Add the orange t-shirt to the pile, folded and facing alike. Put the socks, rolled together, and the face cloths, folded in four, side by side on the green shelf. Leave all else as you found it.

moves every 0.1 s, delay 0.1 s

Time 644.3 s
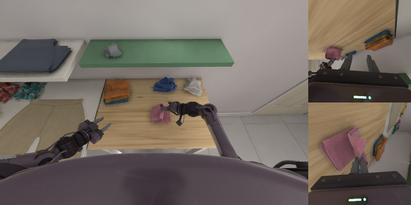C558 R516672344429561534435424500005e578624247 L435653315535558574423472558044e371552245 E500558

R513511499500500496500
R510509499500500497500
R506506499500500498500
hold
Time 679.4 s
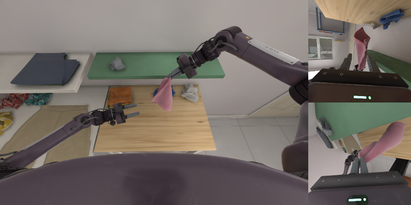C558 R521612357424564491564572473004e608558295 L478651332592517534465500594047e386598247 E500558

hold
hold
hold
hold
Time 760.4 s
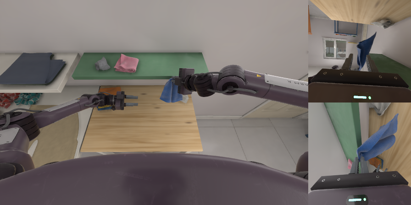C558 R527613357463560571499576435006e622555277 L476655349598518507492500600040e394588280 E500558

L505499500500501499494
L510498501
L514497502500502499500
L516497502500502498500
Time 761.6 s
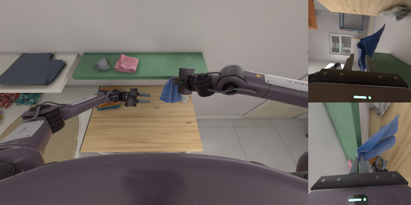C558 R527613357463560571499576435006e622555277 L497653353600509496504501600034e408593290 E500558

L522499498
L521499498
L521499498
L520499498
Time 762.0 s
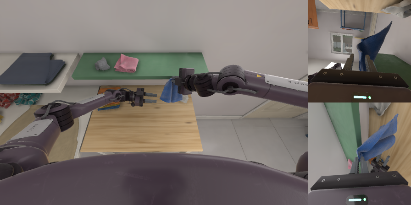C558 R527613357463560571499576435006e622555277 L507653352600507494506501600034e415595292 E500558

R500499499 L518499498
L515500498
L513499497
L511499497
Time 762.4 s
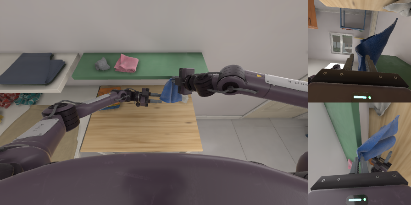C558 R527613357463560571499576435006e622555277 L515653352600507494506501600034e419596293 E500558

hold
L501499498
hold
hold
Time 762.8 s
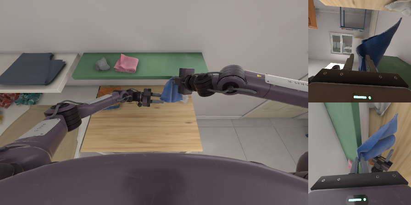C558 R527613357463560571499576435006e622555277 L517653352600507495505501600034e420597293 E500558

hold
hold
L499499498
hold
hold
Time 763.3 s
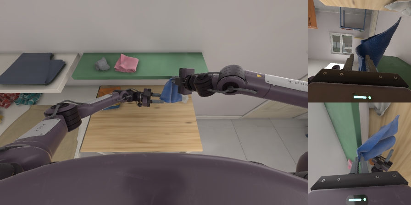C558 R527613357463560571499576435006e622555277 L517653352600507495505501600034e420597293 E500558

hold
hold
hold
L499499498501500499466
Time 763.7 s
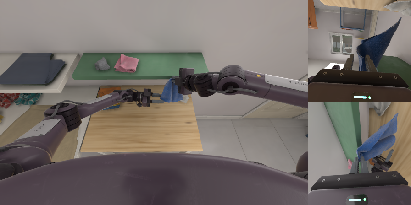C558 R527613357463560571499576435006e622555277 L517653352600507495505501600034e420597293 E500558

hold
L499499499500500500500
hold
hold
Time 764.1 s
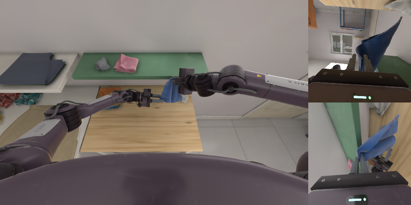C558 R527613357463560571499576435006e622555277 L517653352600507495505500600014e420597293 E500558

hold
hold
hold
hold
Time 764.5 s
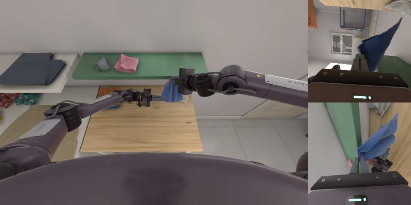C558 R527613357463560571499576435006e622555277 L517653352600507495505500600003e420597293 E500558

hold
hold
hold
hold
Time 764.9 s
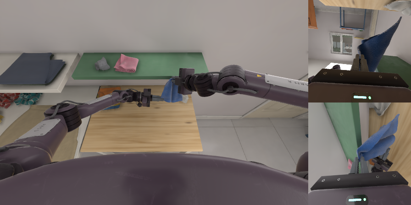C558 R527613357463560571499576435006e622555277 L517653352600507495505500600003e420597293 E500558

hold
hold
hold
hold
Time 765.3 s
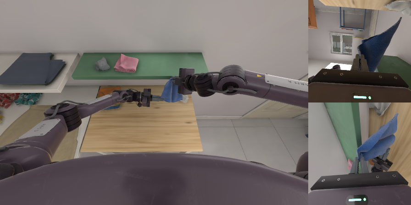C558 R527613357463560571499576435006e622555277 L517653352600507495505500600003e420597293 E500558

hold
R499499498501499500500 L495498497502499502500
L489497496504498504500
R499499498501500500500 L486495496506497506500
R499499498 L485494496507496506500
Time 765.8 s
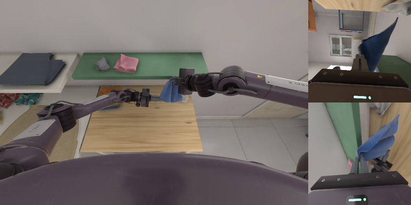C558 R527613356463560571499576435006e622555276 L514652351599511497503496600003e416596292 E500558

R499499498501500499500 L483493496507495507500
R500499498 L483492496507495507500
R500499498501500500500 L483491497508495508500
R500499498 L483490497509495509500e476483492
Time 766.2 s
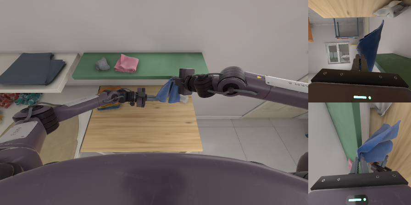C558 R527613356463559572499577436006e623555277 L507649350597522506497486599003e405591288 E500558

R500499497502500500500 L483488497510494509500e476482491
L483487497510494509500
R500498497 L483486497510494510500
R501498497502500500500 L483485498510494510500
